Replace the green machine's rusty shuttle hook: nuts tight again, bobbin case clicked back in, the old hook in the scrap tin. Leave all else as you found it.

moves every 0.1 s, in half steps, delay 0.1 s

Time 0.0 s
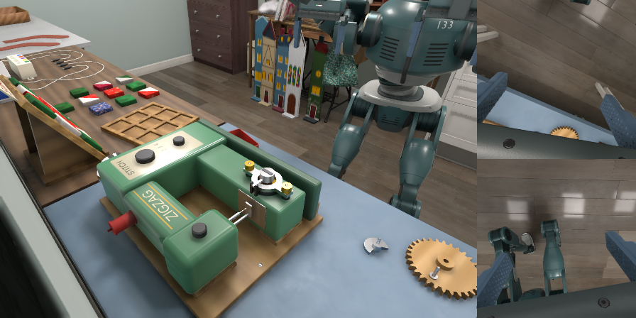C536 R555563469500600500414500552110e526522537 L610553416500600500586500449110e684511413

hold
B503500498
B511498491
B522496482
B534494474
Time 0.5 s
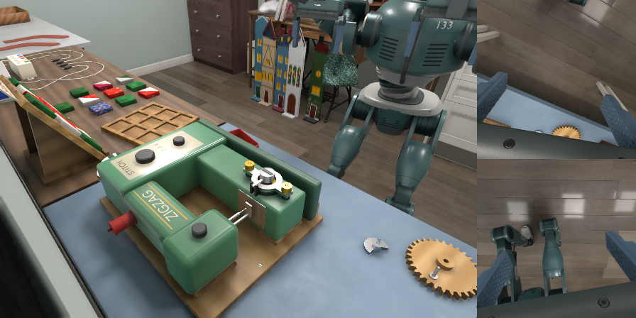C536 R551563468500600500416500554110e524522537 L605553414500600500584501446110e679511409

B544493466
B552491459
B559490453
B564488449
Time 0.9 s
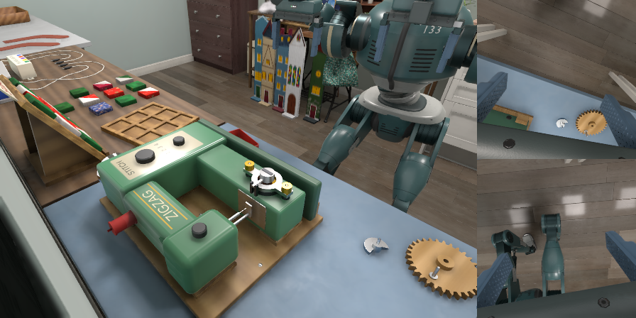C536 R532563464500600500422500563110e513522535 L580553404500600500578500437110e652511391

B567488447
B568487446
B568487446
B564488449
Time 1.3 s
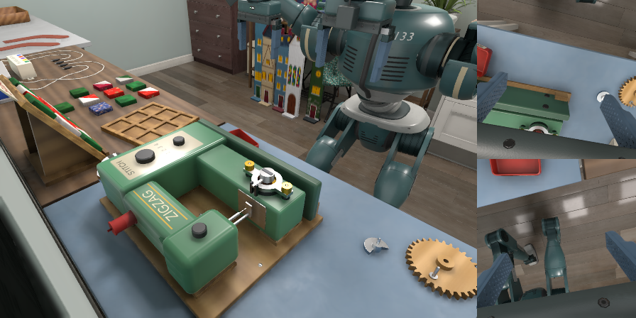C536 R506563461500600500433500574110e499522535 L544554395500600500567500426110e613511371

B560489452
B553490458
B546492464
B536494471
